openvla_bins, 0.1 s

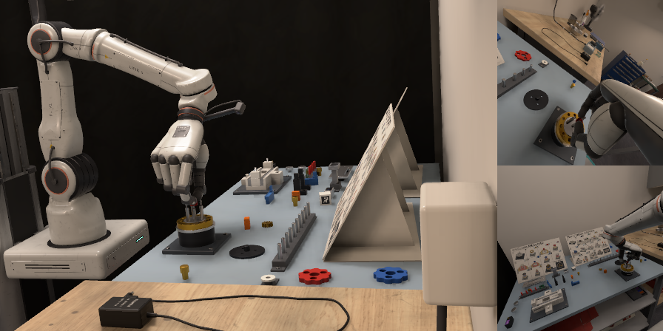R -125 88 1330, 8 98 16, -29 18 -94, 3, tips 25 49 155, 26 81 157, 9 64 90, -14 61 80, -31 59 72. Base. Camera 424, -9 -98 -19

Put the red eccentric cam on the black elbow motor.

128 128 128 126 127 127 0 128 128 128 128 128 128 128 128 128 128 128 128 128 128 128 128 128 128
